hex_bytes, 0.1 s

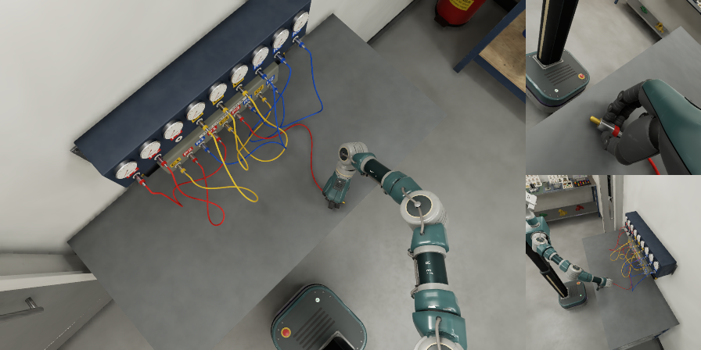R 266 1310 214, 7 99 -8, -44 -4 -90, 11, tips 16 35 122, 23 61 124, 6 62 123, -10 40 63, -21 39 57. Base. Camera 1322, 0 97 22, 100 0 0

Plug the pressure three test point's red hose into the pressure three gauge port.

8038077D5800800800FFF8008008008008008008008008008008008007FF80D7F6800800800
